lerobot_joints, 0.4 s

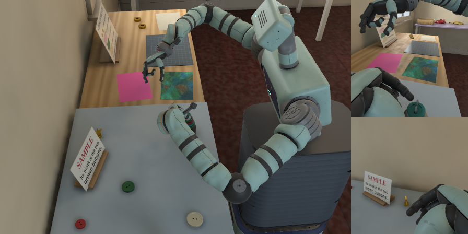R joints 100 73 -65 110 94 -47 97, 594 -63 181, -3 74 -67, 100 4 0, 28, tips 12 11 105, 12 67 106, 5 36 62. L joints 70 52 -32 101 141 -87 40, 479 58 104, -62 -39 -68, -54 84 0, 21, tips 13 -16 104, 13 -63 105, 6 -37 57. Torso joints 118. Base. Camera 579 1052 994, -4 -74 -67, -100 7 -1
{"right_j1.pos": 100.5, "right_j2.pos": 72.5, "right_j3.pos": -65.1, "right_j4.pos": 110.3, "right_j5.pos": 94.0, "right_j6.pos": -46.6, "right_j7.pos": 97.1, "right_grip.pos": 35, "right_thumb_x.pos": 12.4, "right_thumb_y.pos": 11.2, "right_thumb_z.pos": 104.5, "right_index_x.pos": 12.3, "right_index_y.pos": 67.3, "right_index_z.pos": 105.7, "right_middle_x.pos": 5.2, "right_middle_y.pos": 36.3, "right_middle_z.pos": 62.3, "left_j1.pos": 70.2, "left_j2.pos": 51.9, "left_j3.pos": -31.6, "left_j4.pos": 101.2, "left_j5.pos": 140.5, "left_j6.pos": -87.2, "left_j7.pos": 39.7, "left_grip.pos": 26, "left_thumb_x.pos": 12.8, "left_thumb_y.pos": -15.9, "left_thumb_z.pos": 104.0, "left_index_x.pos": 13.0, "left_index_y.pos": -63.0, "left_index_z.pos": 105.1, "left_middle_x.pos": 5.5, "left_middle_y.pos": -36.6, "left_middle_z.pos": 56.8, "t1.pos": 117.9, "forward.pos": 0.0, "left.pos": 0.0, "turn_left.pos": 0.0}

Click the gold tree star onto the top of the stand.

{"right_j1.pos": 100.5, "right_j2.pos": 72.5, "right_j3.pos": -65.1, "right_j4.pos": 110.3, "right_j5.pos": 94.0, "right_j6.pos": -46.6, "right_j7.pos": 97.1, "right_grip.pos": 35, "right_thumb_x.pos": 12.4, "right_thumb_y.pos": 11.1, "right_thumb_z.pos": 104.5, "right_index_x.pos": 12.3, "right_index_y.pos": 66.6, "right_index_z.pos": 105.7, "right_middle_x.pos": 5.3, "right_middle_y.pos": 36.3, "right_middle_z.pos": 61.9, "left_j1.pos": 70.6, "left_j2.pos": 52.1, "left_j3.pos": -31.6, "left_j4.pos": 101.2, "left_j5.pos": 140.9, "left_j6.pos": -87.3, "left_j7.pos": 40.1, "left_grip.pos": 28, "left_thumb_x.pos": 12.9, "left_thumb_y.pos": -15.1, "left_thumb_z.pos": 104.0, "left_index_x.pos": 13.0, "left_index_y.pos": -63.4, "left_index_z.pos": 105.1, "left_middle_x.pos": 5.5, "left_middle_y.pos": -36.6, "left_middle_z.pos": 61.8, "t1.pos": 117.9, "forward.pos": 0.0, "left.pos": -0.1, "turn_left.pos": 0.0}
